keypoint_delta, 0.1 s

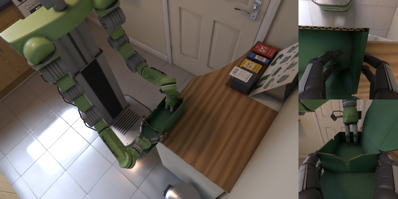R -129 1129 478, 58 17 79, 81 0 -59, 126, tips 19 -75 146, 18 79 145, -18 77 145, -18 -77 145. L -2 1142 614, 10 100 1, 63 -7 77, 39, tips 18 29 147, 18 -26 146, -18 -29 146, -18 28 146. Base. Camera 1962, -12 85 51, 99 14 0

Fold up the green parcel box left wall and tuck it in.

R501500500504501497496501502t501502501i500498501m500500500r500501500 L499509500512497514494501492t500500500i500485504m500500500r500500500 B500500500
